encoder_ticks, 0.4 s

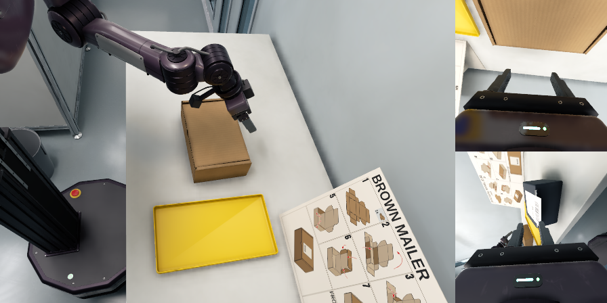R joints -37 53 -27 41 67 66 4, 206 -562 958, 85 41 -32, -31 -11 -95, 32. L joints 16 -7 -42 81 45 -67 -1, 560 -15 1017, 53 1 -85, -2 100 -1, 85. Torso joints 945. Base. Camera 309 -473 1589, 25 50 -83, 96 -22 16
1623,2653,1740,2515,2807,2804,2098,32,2227,1973,1567,2975,2560,1283,2032,85,945,0,0,2048

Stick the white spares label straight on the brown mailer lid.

1645,2613,1739,2471,2781,2764,2069,32,2228,1973,1567,2975,2560,1283,2032,85,945,0,0,2048
